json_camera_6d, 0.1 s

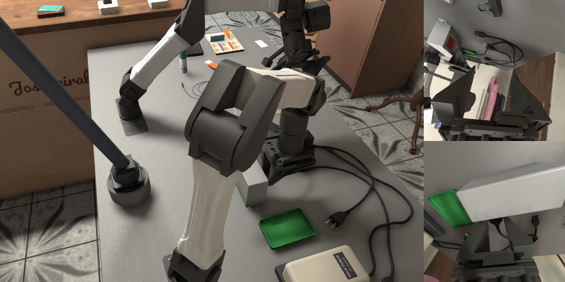R 132 85 780, 4 73 68, -26 -65 71, 32. L 223 -132 893, 16 99 -5, 94 -14 30, 75. Camera 659, 0 -72 -69
{"right": {"position": [0.132, 0.085, 0.780], "rotation": [-0.964, 0.205, -0.168, -0.262, -0.650, 0.713], "gripper": 0.032}, "left": {"position": [0.223, -0.132, 0.893], "rotation": [-0.284, 0.098, 0.954, 0.945, -0.140, 0.296], "gripper": 0.075}}

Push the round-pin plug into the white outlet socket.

{"right": {"position": [0.132, 0.085, 0.780], "rotation": [-0.962, 0.213, -0.171, -0.270, -0.650, 0.710], "gripper": 0.027}, "left": {"position": [0.223, -0.132, 0.893], "rotation": [-0.286, 0.098, 0.953, 0.944, -0.140, 0.298], "gripper": 0.075}}
